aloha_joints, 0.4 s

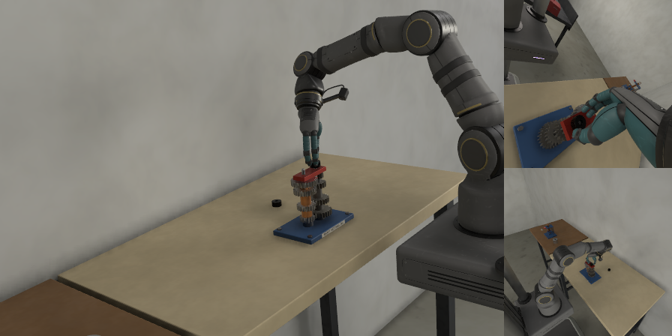R joints 17 27 18 85 24 87 -121, 449 63 163, 0 -1 -100, -44 90 -1, 31, tips 12 17 105, 20 61 106, 6 61 105. Torso joints 541. Base. Camera -443 1202 624, 66 -69 -31, -74 -66 -11
[0.297, 0.473, 0.318, 1.485, 0.425, 1.512, -2.113, 0.38, 0.012, 0.017, 0.105, 0.020, 0.061, 0.106, 0.006, 0.061, 0.105, 0.541, 0.000, 0.000, 0.000]

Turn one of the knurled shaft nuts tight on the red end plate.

[0.177, 0.691, 0.409, 1.203, 0.075, 1.849, -2.570, 0.39, 0.013, 0.017, 0.105, 0.019, 0.062, 0.106, 0.006, 0.061, 0.105, 0.541, 0.000, 0.000, 0.000]
